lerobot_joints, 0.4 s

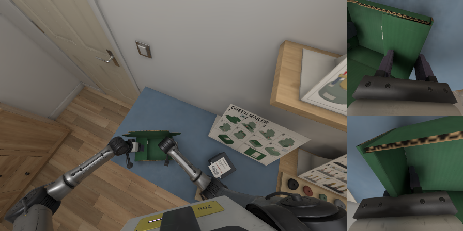R joints -5 -7 -34 92 -15 -98 43, 298 -17 23, -3 -16 -99, 17 97 -16, 20. L joints 23 49 -67 110 56 -62 43, 331 197 79, -6 -31 -95, 15 94 -32, 50. Torso joints 629. Base. Head -12 69. Camera 215 -11 852, 36 -7 -93, -20 -98 0
{"right_j1.pos": -5.2, "right_j2.pos": -6.5, "right_j3.pos": -34.2, "right_j4.pos": 92.2, "right_j5.pos": -15.2, "right_j6.pos": -98.0, "right_j7.pos": 42.8, "right_grip.pos": 22, "left_j1.pos": 23.5, "left_j2.pos": 49.5, "left_j3.pos": -66.7, "left_j4.pos": 109.6, "left_j5.pos": 55.6, "left_j6.pos": -62.0, "left_j7.pos": 43.1, "left_grip.pos": 53, "t1.pos": 628.5, "forward.pos": 0.0, "left.pos": 0.0, "turn_left.pos": 0.0, "pan.pos": -11.5, "tilt.pos": 68.8}

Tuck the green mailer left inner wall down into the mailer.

{"right_j1.pos": -5.4, "right_j2.pos": -6.4, "right_j3.pos": -34.3, "right_j4.pos": 91.0, "right_j5.pos": -15.5, "right_j6.pos": -97.0, "right_j7.pos": 43.3, "right_grip.pos": 20, "left_j1.pos": 25.0, "left_j2.pos": 44.1, "left_j3.pos": -70.9, "left_j4.pos": 108.6, "left_j5.pos": 40.8, "left_j6.pos": -74.3, "left_j7.pos": 52.3, "left_grip.pos": 24, "t1.pos": 627.4, "forward.pos": 0.1, "left.pos": 0.1, "turn_left.pos": 0.0, "pan.pos": -11.6, "tilt.pos": 68.7}
